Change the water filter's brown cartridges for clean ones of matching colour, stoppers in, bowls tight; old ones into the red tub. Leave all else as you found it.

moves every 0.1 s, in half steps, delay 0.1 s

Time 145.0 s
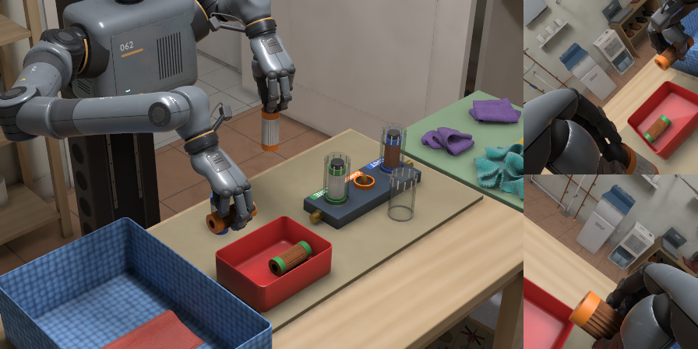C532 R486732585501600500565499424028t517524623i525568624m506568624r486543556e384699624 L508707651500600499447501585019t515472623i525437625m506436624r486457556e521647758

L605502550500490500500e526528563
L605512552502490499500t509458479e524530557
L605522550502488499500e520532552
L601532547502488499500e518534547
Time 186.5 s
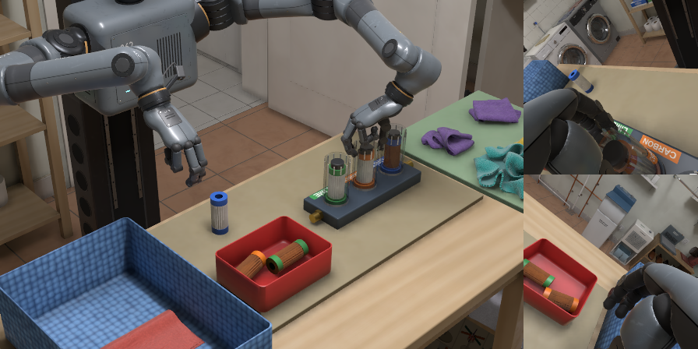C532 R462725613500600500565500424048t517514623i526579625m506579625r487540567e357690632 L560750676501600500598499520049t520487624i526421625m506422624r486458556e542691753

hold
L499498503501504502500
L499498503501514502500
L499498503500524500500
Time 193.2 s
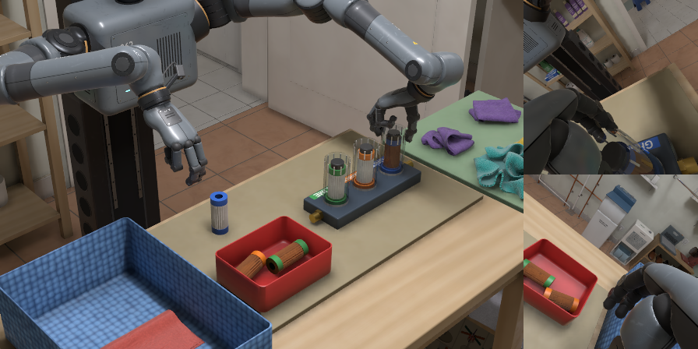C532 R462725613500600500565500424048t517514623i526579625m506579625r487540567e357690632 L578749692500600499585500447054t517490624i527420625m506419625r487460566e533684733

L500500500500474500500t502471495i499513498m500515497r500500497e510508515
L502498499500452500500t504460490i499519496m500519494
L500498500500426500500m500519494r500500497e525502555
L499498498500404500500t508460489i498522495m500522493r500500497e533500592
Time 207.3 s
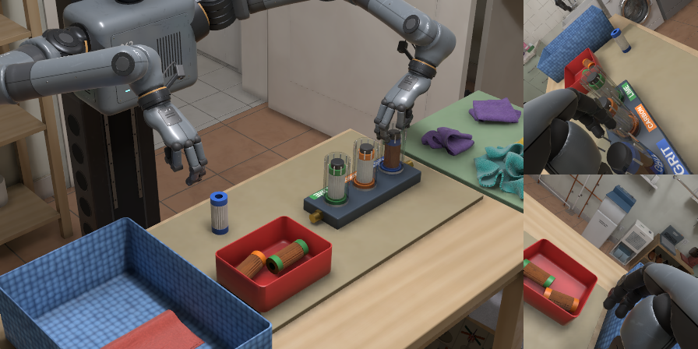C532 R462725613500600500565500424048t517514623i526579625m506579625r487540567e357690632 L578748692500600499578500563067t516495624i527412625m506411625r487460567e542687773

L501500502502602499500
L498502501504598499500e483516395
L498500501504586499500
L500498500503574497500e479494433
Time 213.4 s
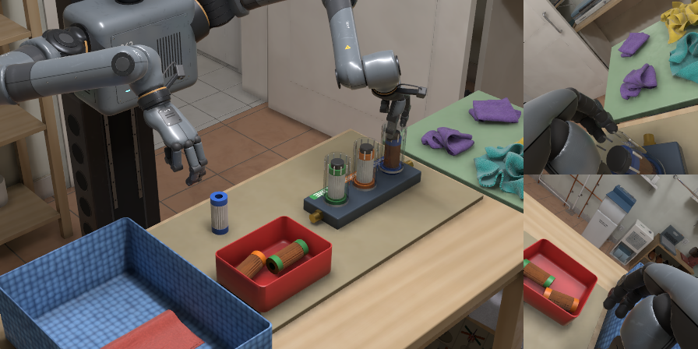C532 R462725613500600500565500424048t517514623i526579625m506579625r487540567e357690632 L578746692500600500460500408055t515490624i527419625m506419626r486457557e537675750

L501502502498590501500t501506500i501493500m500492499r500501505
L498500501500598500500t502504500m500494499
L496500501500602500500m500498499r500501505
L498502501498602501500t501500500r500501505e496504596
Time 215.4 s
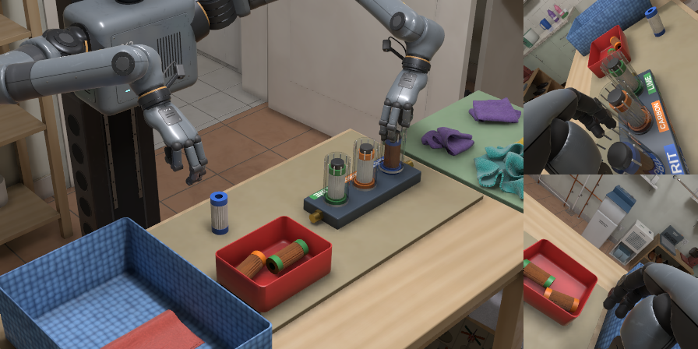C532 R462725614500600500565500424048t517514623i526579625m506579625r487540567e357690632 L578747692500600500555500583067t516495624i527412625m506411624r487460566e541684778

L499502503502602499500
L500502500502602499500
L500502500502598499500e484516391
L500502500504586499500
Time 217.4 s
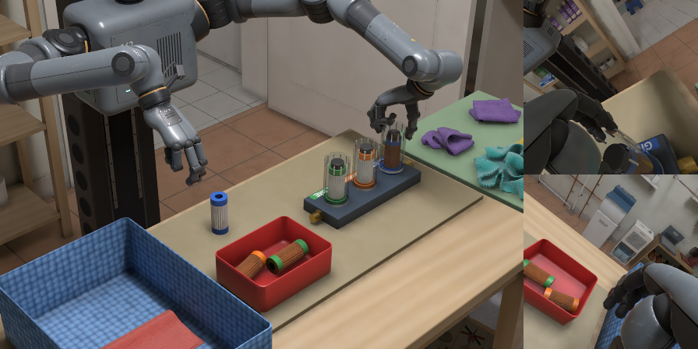C532 R462725613500600500565500424048t517514623i526579625m506579625r487540567e357690632 L578748693501600499583499444054t517489624i527420625m506419625r487460566e536686736

L500500500500490500500t501496500i500502500m500502500
L500500500500474500500t501487499i500505499m500506499r500500498
L500500500500454500500t502479498i499509499m500511498r500500497
L500500500500426500500t502479497i499510499r500500497e513492534
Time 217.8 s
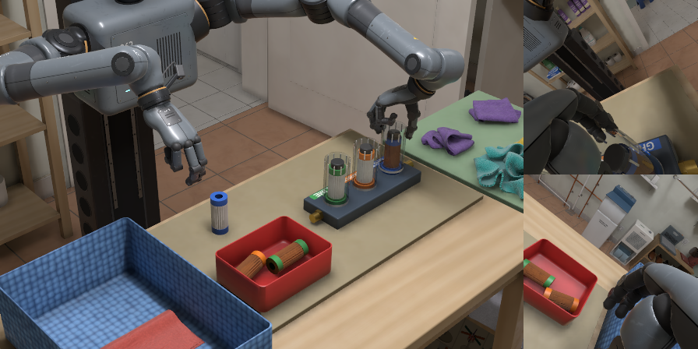C532 R462725613500600500565500424048t517514623i526579625m506579625r487540567e357690632 L578748693501600500588499453052t517488624i526421625m506419625r487460566e536686737

L500500500500404500500t502478496i499512498m500512497r500500497e522488569
L500500500500394500500r500500497e529492604
L502498499498392501500r500500497e527502627
L502498499498392501500t501479497r500500497
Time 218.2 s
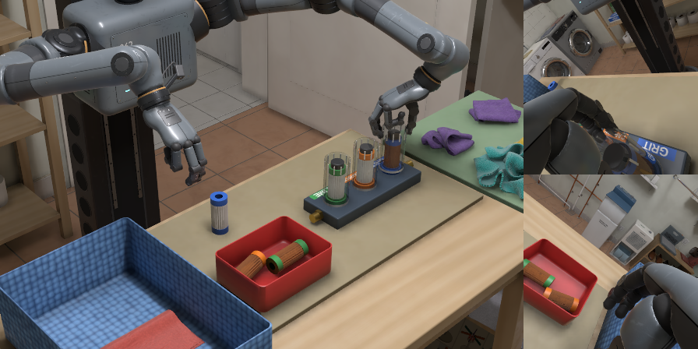C532 R462725613500600500565500424048t517514623i526579625m506579625r487540567e357690632 L578748693501600501598499517050t517487623i526421625m506420624r487460562e540685751

L502496499499394498500
L504496499499392498500r500499498
L504498500497394499500e475466597
L505498502497404499500
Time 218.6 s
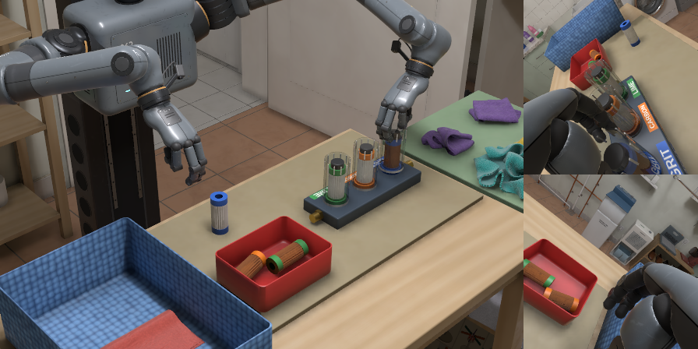C532 R462725613500600500565500424048t517514623i526579625m506579625r487540567e357690632 L577748692500600502555499584050t517487624i526421624m506420624r487459559e540681777

L505498502499414498500r500499498
L505498502499420498500
L505496502499426498500
L504496500499432498500
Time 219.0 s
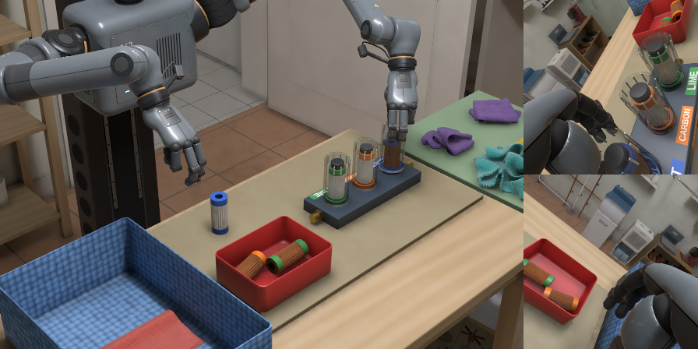C532 R462725613500600500565500424048t517514623i526579625m506579625r487540567e357690632 L577748692499600501498499600050t517487624i526421624m506420624r487458557e535677791

L503498503501430497500
L503496503501426497500
L503496501499422498500
L503496503501414497500
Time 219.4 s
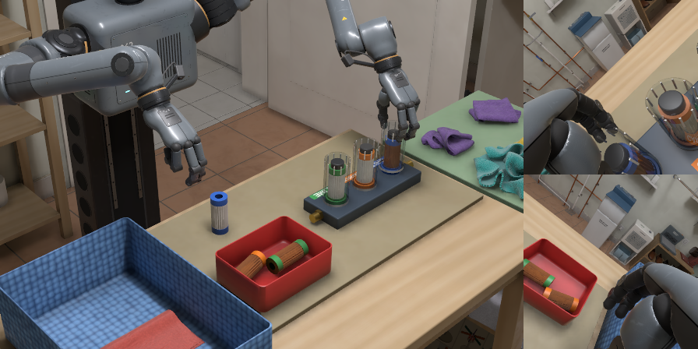C532 R462725613500600500565500424048t517514623i526579625m506579625r487540567e357690632 L578748692498600501446499584050t517487624i526421624m506420624r486458556e534677794

L503496503501404497500e514486452
L503498503501394497500
L503498503501392497500
L503496503502392499500e510484404
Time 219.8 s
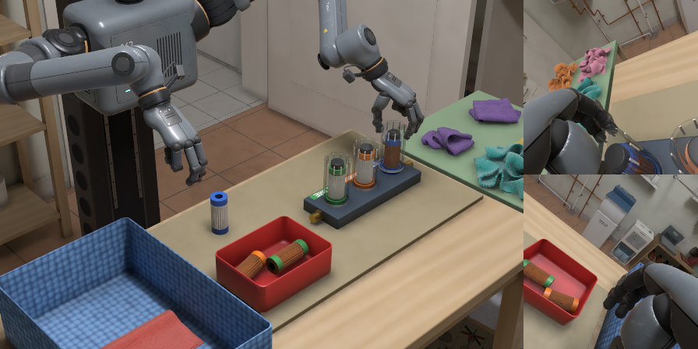C532 R462725613500600500565500424048t517514623i526579625m506579625r487540567e357689632 L578748692499600500402499522050t517487624i526421624m506420624r486458556e537675785

L503496503502392499500
L503496503502392499500e500494399
L501494504502392499500
L499494503502402499500
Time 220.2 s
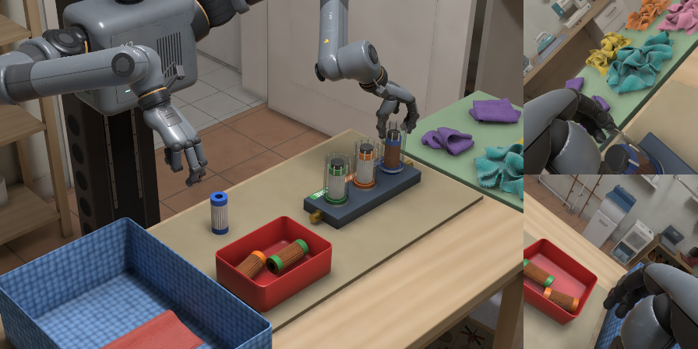C532 R462725613500600500565500424048t517514623i526579625m506579625r487540567e357690632 L578748692499600499418499443050t516488624i526422624m506420624r486458556e538673764

L500498500502422499500e492512435
L500498500502448499500
L499498498500478500500
R498498501 L500500500500496500500
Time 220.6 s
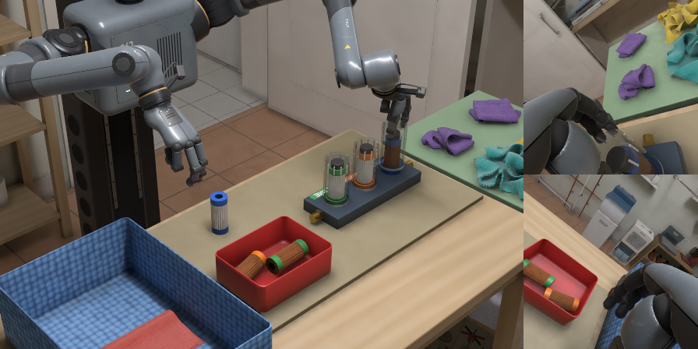C532 R463725613500600500565500424048t517514623i526579625m506579625r487540567e358690632 L578747692500600500465500407050t516488624i526422624m506420624r486458556e537675750

hold
hold
L501486502
L501466502500502500500
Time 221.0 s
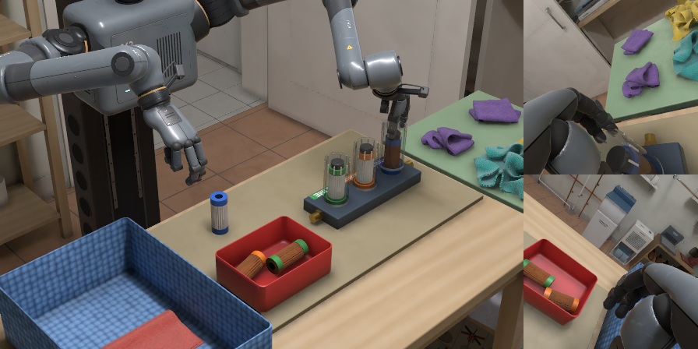C532 R462725613500600500565500424048t517514623i526579625m506579625r487540567e357690632 L578747692500600500466500406050t516488624i526422624m506420624r486458556e537675749

L500438500500516500500
L497414499500532500500
L498398501500548500500e490458547
L502400499500560500500e490460551
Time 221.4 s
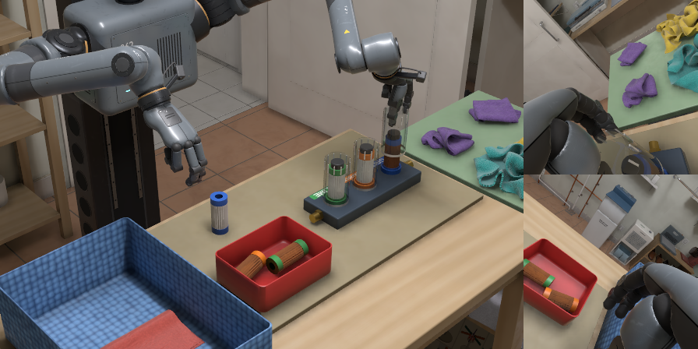C532 R462725613500600500565500424048t517514623i526579625m506579625r487540567e357690632 L578737692500600500458500409050t516488624i526422624m506420624r486458556e536670753

R501500502 L514424486500558500500e491476533
L529458470500550500500
L547498450500554500500
L557536435500564500500
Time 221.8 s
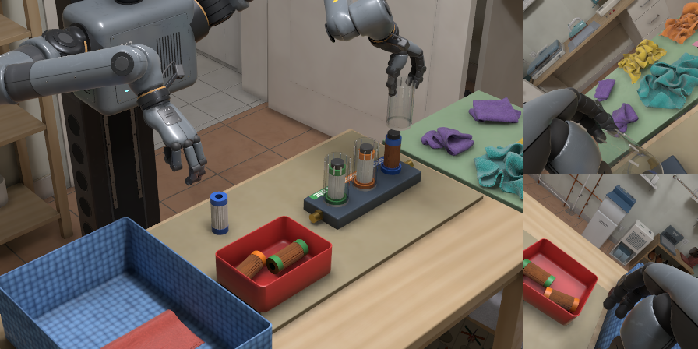C532 R462725614500600500565500424048t517514623i526579625m506579625r487540567e358690632 L580718690500600500425500434050t516488624i526422624m506420624r486458556e534665760

L557564437499570498500
L550582446497572499500e515532501
L536596460498570501500
L524602474497566499500
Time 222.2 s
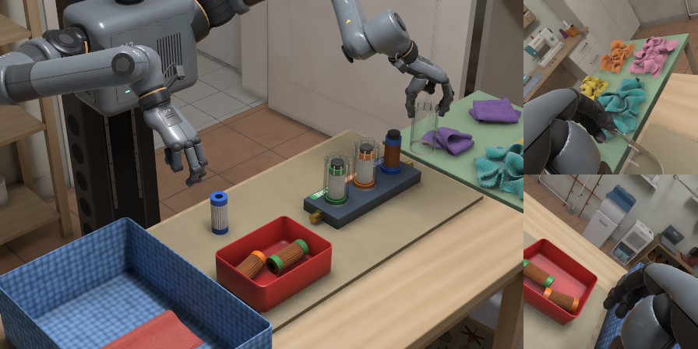C532 R463725613500600500565500424048t517514623i526579625m506579625r487540567e357690632 L594730676500600501401500483050t516488624i526422624m506420624r486458556e537671758

L511600485496548500500
L504590494496526501500
L500568500498510501500e506520498
L498544501
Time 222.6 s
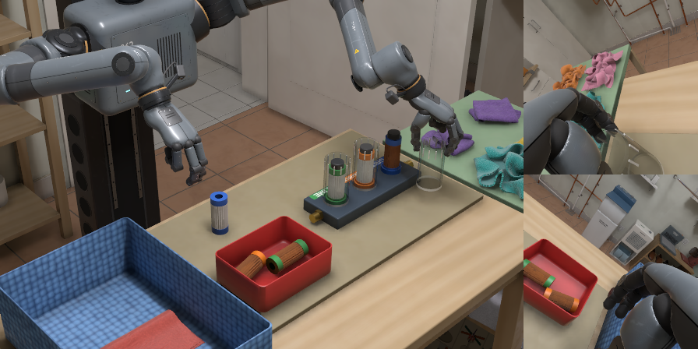C532 R463725613500600500565500424048t517514623i526579625m506579625r487540567e357690632 L597748673500600500402500518050t516488624i526422624m506420624r486458556e540680760

L497526499
L498522501
hold
hold
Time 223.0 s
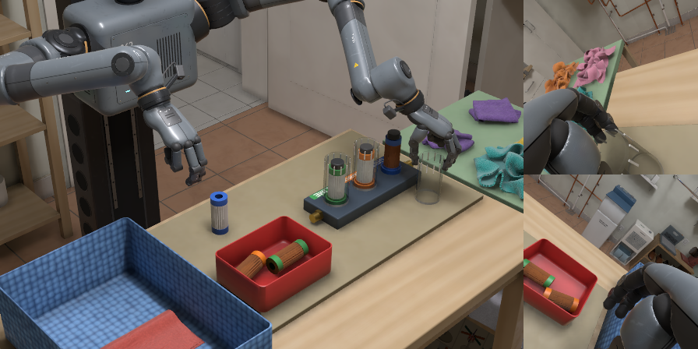C532 R462725613500600500565500424048t517514623i526579625m506579625r487540567e357690632 L597758672500600500402500520050t516488624i526422624m506420624r486458556e541682759

hold
Lt501489499i500505500m500506499
Lt500501500i500501500m500501500
L500500500i500499500m500499500
L500496500t500501500i500499500m500499500
L500480500t500501500i500498500m500498500
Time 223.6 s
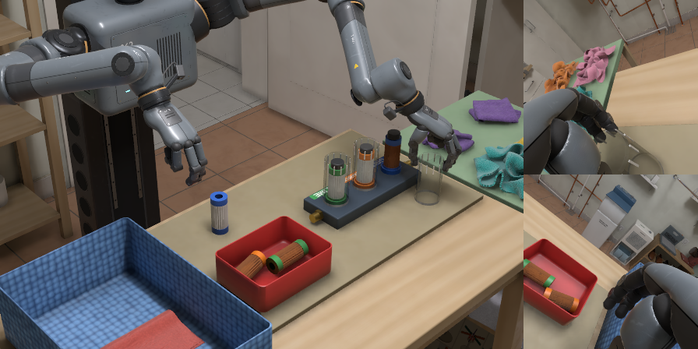C532 R462725613500600500565500424048t517514623i526579625m506579625r487540567e358690632 L597758672500600500402500520053t516490624i526421625m506419624r486458556e541682759

L499460503500502500500t500502500i500497500m500497500
L489448511500510500500t500507500i501492500m500493500r500501504
L479444523500520500500t501505500r500502506
L461448545500540500500r500502506e491474587
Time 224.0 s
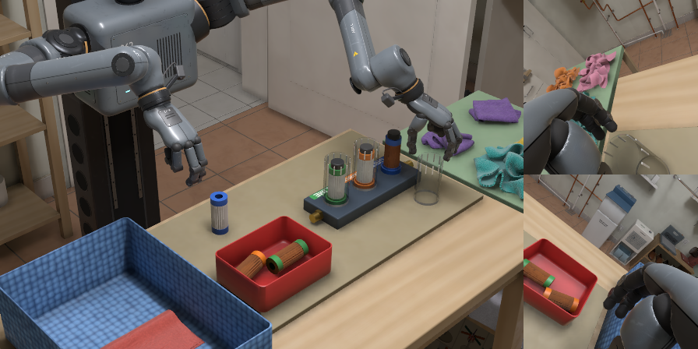C532 R462725613500600500565500424048t517514623i526579625m506579625r487540567e357690632 L595749674500600500403500525064t516494624i527415625m506414624r487459558e540679762

L445456562500558500500m500499500r500501506e482478616
L437466569500564500500
L440474566500558500500r500500503
L453482550501540502500t500499500
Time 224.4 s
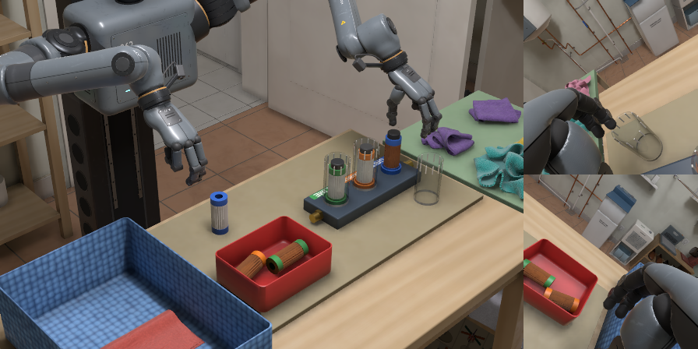C532 R462725613500600500565500424048t517514623i526579625m506579625r487540567e358690632 L585741685501600500418501558068t517496624i527412625m506411624r487460565e537676785

R499500498 L469492531501520502500
L486498514501508502500
hold
hold
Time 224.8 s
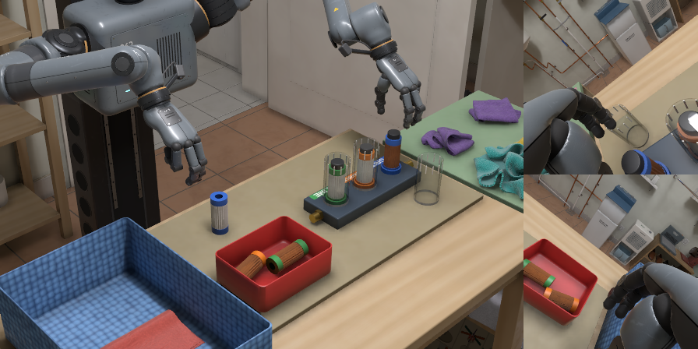C532 R462725613500600500565500424048t517514623i526579625m506579625r487540567e357690632 L578739693501600500431501573067t517495624i527412625m506411624r487460566e533677796

hold
L497516499t500497500i500503500m500503500
L497530497t500492500i499509500m500508500
L499534496t500488500i499511500m500512500
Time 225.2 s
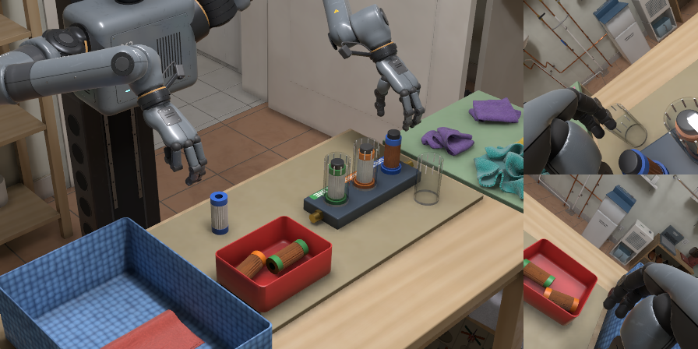C532 R462725613500600500565500424048t517514623i526579625m506579625r487540567e357690632 L578740693500600500431500573066t517494624i527413625m506412624r487460566e533677796

L499530498t500495500i500502500m500502500
L500526500500498500500t500501500i500501500m500501500
L499524503t500497500i500503500m500503500
Lt500497500
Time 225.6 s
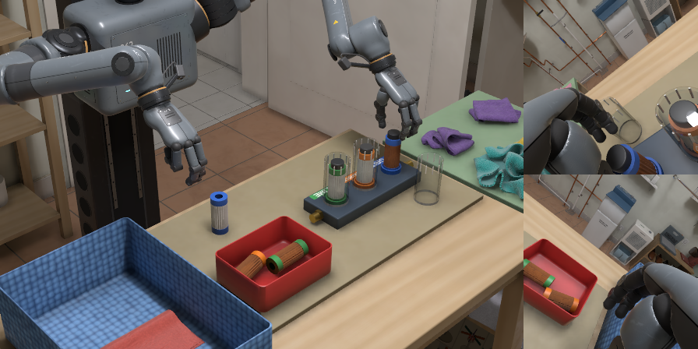C532 R462725613500600500565500424048t517514623i526579625m506579625r487540567e357690632 L578748692500600500431500572051t517487624i527420625m506420625r487460566e534678795

L500504500t500499500i500501500m500501500
Lt500492499i500504500m500504499r500500499
Lt500498500i500501500m500501500r500500501
Rt500497500i500503500m500503500 Lt500493499i500504499m500504499r500499500
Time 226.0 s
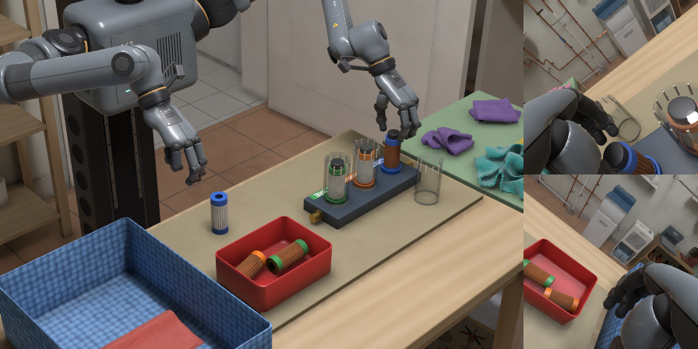C532 R462725613500600500565500424048t517514623i526579625m506579625r487540567e357690632 L578749692500600500431500572040t517481623i526425625m506424624r487460566e534679794

Rt500492500i501508500m500508500 L500500500500502500500t500498500i500504500m500503500r500500501
L500502500500504500500t500496500i500504500m500504500
L500502500500504500500i500503501m500504501
Lt500497500i500504500m500504500
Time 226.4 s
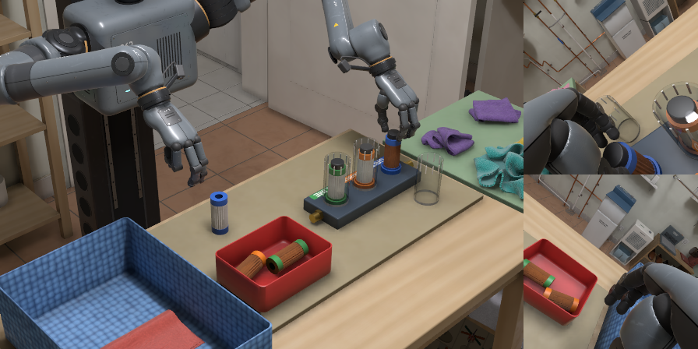C532 R462725613500600500565500424062t517508623i527586625m506586625r487540567e357690632 L578749692500600500432500573032t517477623i526429624m506428624r487460567e534679794

Lt500497500i500505500m500504500
Lt500497500i499506500m500505500
Lt500497500i500505500m500504500
Lt500501500i500501500m500505500
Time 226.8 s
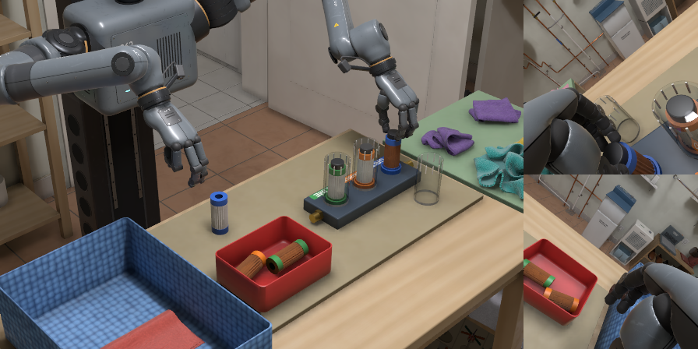C532 R462725613500600500565500424064t517507623i527586625m506587625r487540567e357690632 L578749692500600500433500574025t517475623i525434625m506433624r487460567e534679794

Lt500493499i500504499m500503499r500500499
Lt502475493i499513496m500510496r500500498
Lt503467487i499517494m500513493r500500497
L498498501t504469488m500514494r500500497
L498488501t504469488i499518494m500516493r500500497
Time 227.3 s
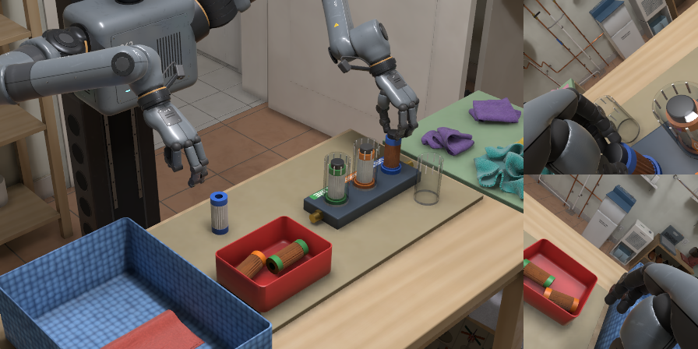C532 R462725613500600500565500424064t517507623i527587625m506587625r487540567e357690632 L578749692500600500433500574020t516472623i525436625m506435624r487460565e534679794

L500474500r500500497
L500464500r500500497
L500452500
L495428498t505465485i498520493m500518492r500500497
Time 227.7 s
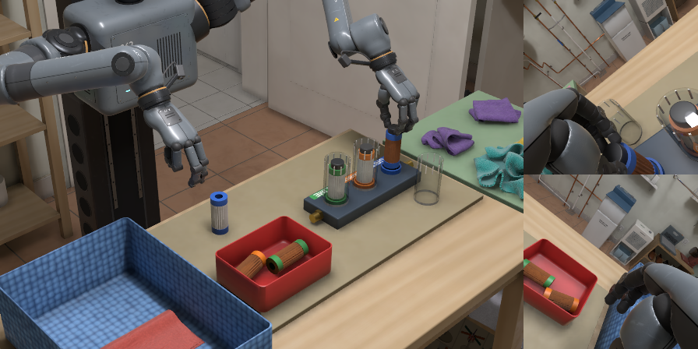C532 R462725613500600500565500424064t517507623i527587625m506587625r487540567e357690632 L578746692500600500433500574020t516472623i525436625m506435624r487460562e534678795

L487406494499500503500t506461482i498522491m500520491
L472396487493504509500t507458479i498524490m500522489r500499498e488478507
L456398480487506516500
L441408474483506522500r500499499
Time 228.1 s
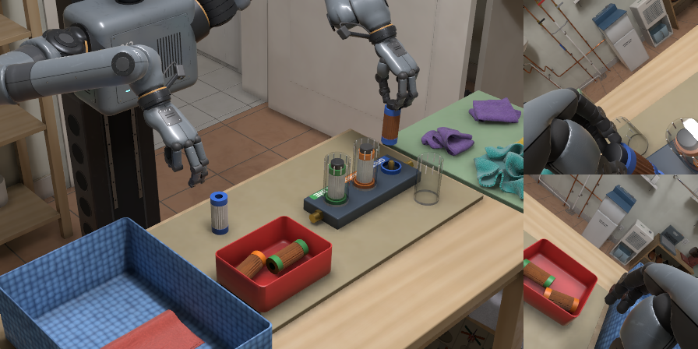C532 R462725613500600500565500424064t517507623i527587625m506587625r487540567e357690632 L574726691497600497433500575019t516472623i525437625m506435625r487460558e532675797

R501498502 L428422470480506525500r500499499
R511498513501500497500 L419434462480508525500
R523494526504502494500 L412448461480508525500
R539490541514504482500 L406462457480508527500
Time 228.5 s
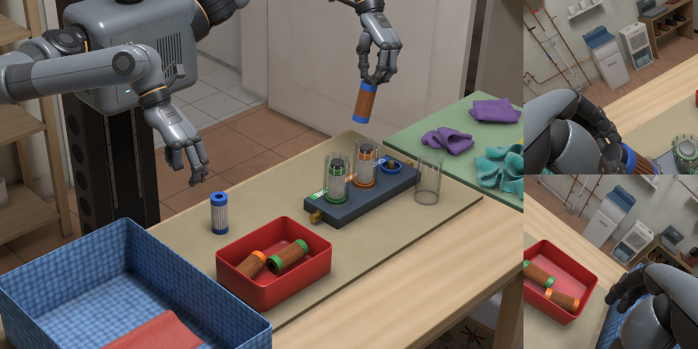C532 R463725614500600500565500424064t517507623i527587625m506587625r487540567e358690631 L561710684482597485437500577019t516471623i525436625m506435625r487458557e530672798

R551488555523506470500 L404474456481508529500
R557486566531508463500 L400490453481508529500
R561486569533510457500 L401504454480506527500e502490489
R564486572531510454500 L401522454481506529500
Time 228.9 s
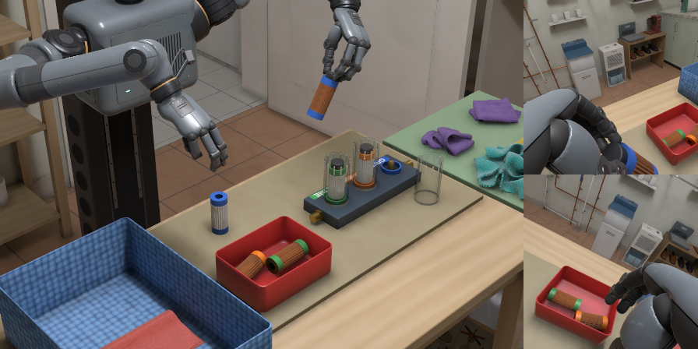C532 R474722626520597516561500421064t517507623i527587625m506587625r487540567e361693630 L537702673459587471442500582019t516471623i525436625m506435625r487458557e531671796

R561488571530510454500 L409540458483508528500
R559488570529508459500 L428560470487506522500
R553490561523506465500 L453568479491504514500
R541492544513504478500 L477554490495502508500
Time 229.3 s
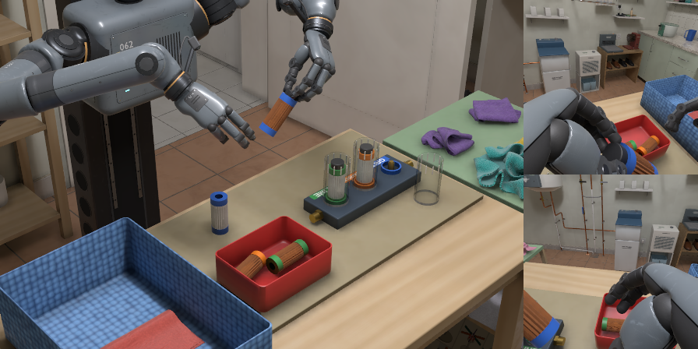C532 R489718643551579534555500417064t517507623i527587625m506587625r487540567e364698628 L517709663443574464446499584019t516471623i525436625m506435625r487458557e532671792

R526494529505502490500 L490534497497500503500
R512496515501502497500 L498514501
L498504501
hold
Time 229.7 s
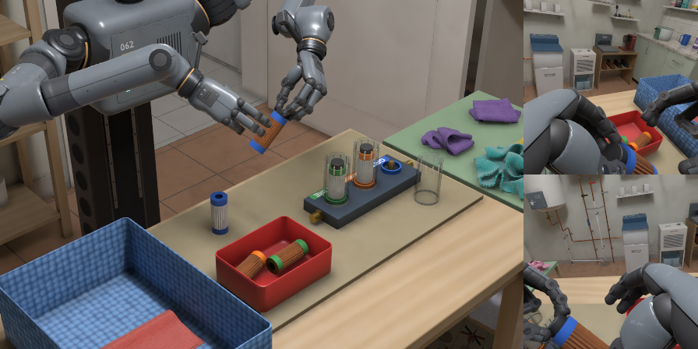C532 R496717650560571537553500415064t517507623i527587625m506587625r487540567e370700626 L514718661440571462447500585019t516471623i525436625m506435625r487458557e534672790

hold
Lt508458479r500499499
hold
R504508505t500507500i500495500m500495500
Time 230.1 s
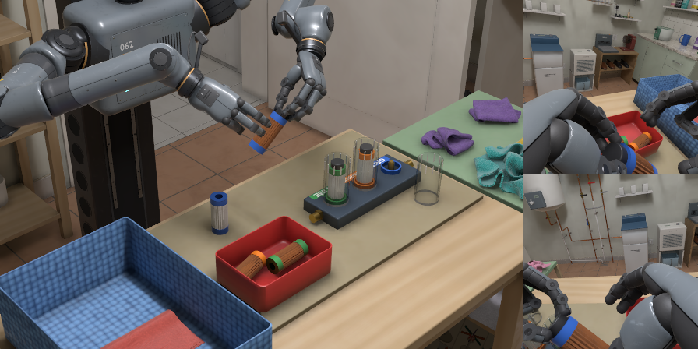C532 R495717650560571537553500415064t517507623i527587625m506587625r487540567e370700626 L514718661440571462447500585019t516471623i525436625m506435625r487458557e534672790

R511524513502500499500
R521536520i500495500m500495500
R528542523501500497500t500504500i500498500m500498500
R529538521501500497500t501513499i500494500m500494499r500500498
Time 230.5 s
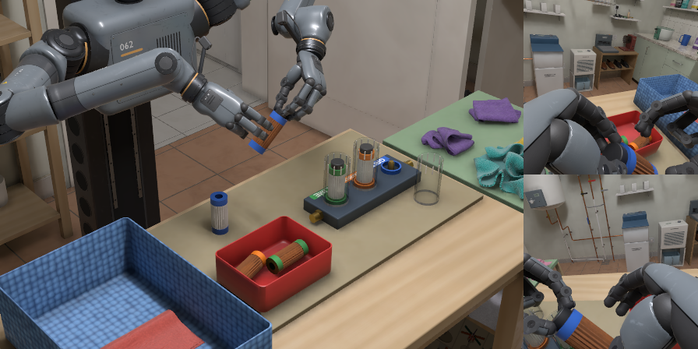C532 R498722652560570538553501415053t517513623i527582625m506582625r487540567e373703625 L513718661440571462447500585019t516471623i525436625m506435625r486457556e534672790

R523528515502502499500t500503500i500498500m500498500r500500499
R512516510502502499500t500497500i500501500r500500501
R504506505i500502500m500502500r500500501
Rm500501500
